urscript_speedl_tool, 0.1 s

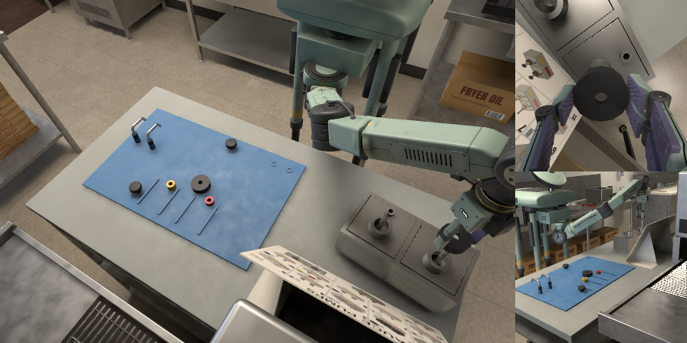R 357 636 291, 1 100 1, 95 -1 31, 56. Base. Camera 1774, -4 81 59, 100 5 0

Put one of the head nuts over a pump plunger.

speedl(in_tool([-0.019, 0.001, 0.034, 0.00, 0.00, 0.00]), a=5)
rq_move(155)
set_base([0.000, 0.000, 0.00])
